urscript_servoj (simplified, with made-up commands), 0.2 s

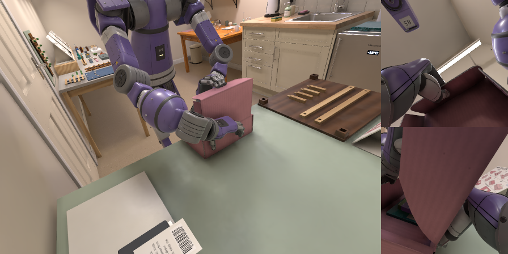R joints 69 18 -33 40 90 -84 -77, 534 -107 834, -22 29 -93, 19 95 25, 84, tips 12 -3 124, 20 96 125, 4 96 125, -13 97 122. L joints 63 6 -102 66 -97 -102 124, 483 -69 996, 95 -13 27, 27 -4 -96, 0, tips 15 -42 123, 17 -53 125, 5 -54 127, -12 -54 123. Torso joints 470. Base. Camera 906 -501 1261, -68 48 -56, 64 75 -14
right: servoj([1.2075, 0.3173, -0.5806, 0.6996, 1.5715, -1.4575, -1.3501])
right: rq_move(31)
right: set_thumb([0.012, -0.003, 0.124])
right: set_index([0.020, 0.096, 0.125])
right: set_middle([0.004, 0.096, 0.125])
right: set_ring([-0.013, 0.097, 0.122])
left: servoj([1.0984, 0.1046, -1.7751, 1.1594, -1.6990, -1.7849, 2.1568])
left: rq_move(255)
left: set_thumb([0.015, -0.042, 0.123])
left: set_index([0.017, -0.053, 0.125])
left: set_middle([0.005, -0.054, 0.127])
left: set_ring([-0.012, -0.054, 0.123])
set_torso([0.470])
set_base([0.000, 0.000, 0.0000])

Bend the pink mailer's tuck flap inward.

right: servoj([1.2022, 0.3160, -0.5811, 0.7038, 1.5756, -1.4652, -1.3451])
right: rq_move(71)
right: set_thumb([0.027, 0.001, 0.125])
right: set_index([0.026, 0.095, 0.126])
left: servoj([1.0989, 0.1120, -1.7692, 1.1749, -1.6851, -1.7750, 2.1472])
left: set_thumb([0.017, -0.057, 0.118])
left: set_index([0.019, -0.045, 0.122])
left: set_middle([0.005, -0.047, 0.124])
left: set_ring([-0.012, -0.050, 0.121])
set_base([0.000, 0.000, -0.0001])
